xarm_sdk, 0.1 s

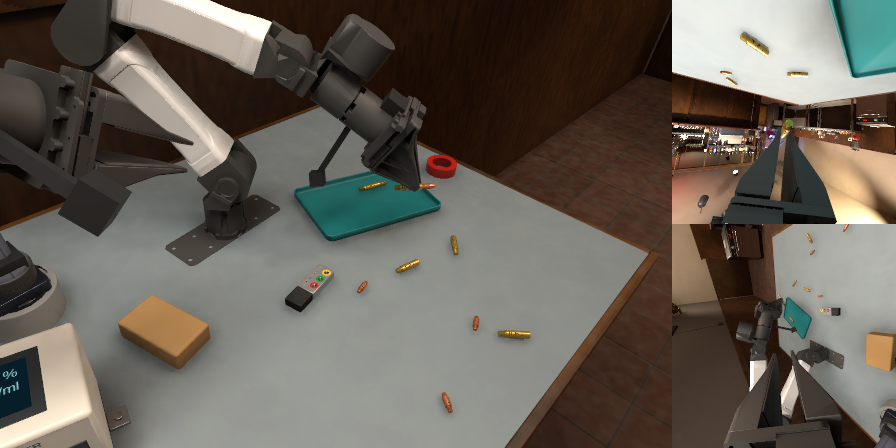R 286 81 325, 1 87 -50, 11 -50 -86, 19. L 308 454 125, 77 36 -52, -38 92 8, 9. Camera 584 -111 527, -46 64 -62, 79 62 5
right.set_servo_cartesian([285.7, 81.3, 324.8, -120.2, -5.9, 2.5])
right.set_gripper_position(211)
left.set_servo_cartesian([308.5, 454.0, 124.9, 171.5, 58.0, -164.8])
left.set_gripper_position(100)

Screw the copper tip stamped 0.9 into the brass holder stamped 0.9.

right.set_servo_cartesian([285.6, 81.4, 324.8, -120.3, -6.0, 2.6])
left.set_servo_cartesian([281.4, 484.8, 106.0, 177.0, 52.7, -147.2])
left.set_gripper_position(45)
